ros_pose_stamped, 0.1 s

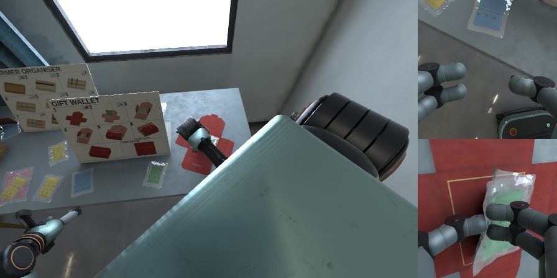R 440 -294 804, 17 -29 -94, 49 -81 33, 0, tips 0 -8 128, 12 6 130, -12 6 130. L 468 253 934, 56 -12 -82, -21 -98 0, 40, tips 0 29 130, 12 -28 131, -12 -28 131. Base. Camera 101 -45 1548, 37 -34 -87, -68 -74 0
right_pose: {position: {x: 0.4401, y: -0.2941, z: 0.8036}, orientation: {x: 0.950, y: 0.264, z: 0.046, w: 0.163}}
right_gripper: {position: 0.0000}
right_thumb: {thumb_x: 0.0000, thumb_y: -0.0076, thumb_z: 0.1283}
right_index: {index_x: 0.0115, index_y: 0.0063, index_z: 0.1296}
right_middle: {middle_x: -0.0115, middle_y: 0.0062, middle_z: 0.1297}
left_pose: {position: {x: 0.4679, y: 0.2533, z: 0.9340}, orientation: {x: 0.948, y: -0.100, z: 0.300, w: 0.031}}
left_gripper: {position: 0.0399}
left_thumb: {thumb_x: 0.0000, thumb_y: 0.0292, thumb_z: 0.1298}
left_index: {index_x: 0.0115, index_y: -0.0278, index_z: 0.1305}
left_middle: {middle_x: -0.0115, middle_y: -0.0278, middle_z: 0.1305}
base: {forward: 0.0000, left: 0.0000, turn_left: 0.000}

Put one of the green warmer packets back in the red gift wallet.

right_pose: {position: {x: 0.4401, y: -0.2940, z: 0.8037}, orientation: {x: 0.950, y: 0.264, z: 0.046, w: 0.163}}
right_gripper: {position: 0.0006}
right_thumb: {thumb_x: 0.0000, thumb_y: -0.0064, thumb_z: 0.1273}
right_index: {index_x: 0.0115, index_y: 0.0050, index_z: 0.1289}
right_middle: {middle_x: -0.0115, middle_y: 0.0040, middle_z: 0.1293}
left_pose: {position: {x: 0.4678, y: 0.2534, z: 0.9341}, orientation: {x: 0.948, y: -0.100, z: 0.300, w: 0.031}}
left_gripper: {position: 0.0401}
left_thumb: {thumb_x: 0.0000, thumb_y: 0.0291, thumb_z: 0.1298}
left_index: {index_x: 0.0115, index_y: -0.0283, index_z: 0.1307}
left_middle: {middle_x: -0.0115, middle_y: -0.0283, middle_z: 0.1307}
base: {forward: 0.0001, left: 0.0002, turn_left: 0.000}
